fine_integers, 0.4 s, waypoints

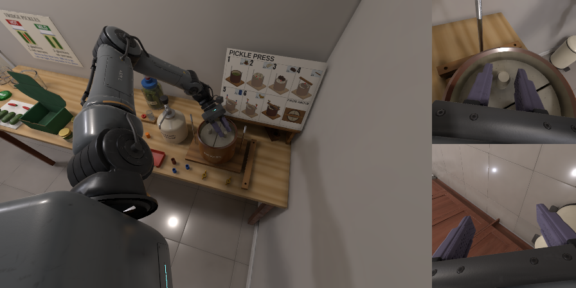R -32 -165 658, -63 10 -77, 76 -8 -64, 94. L 340 526 962, 35 -74 -57, -90 -43 0, 35. Base. Head 75 57. Camera 178 67 1611, 14 52 -84, 97 -25 0
-3236,-16497,65819,-19033,-16895,5880,9400,33953,52575,96157,20451,-12908,10662,3529,0,0,0,13152,9983

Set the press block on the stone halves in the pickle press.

-3238,-16453,65821,-19031,-16896,5877,9400,39522,50002,106930,23423,-9019,12542,3529,1,10,1,13133,9985
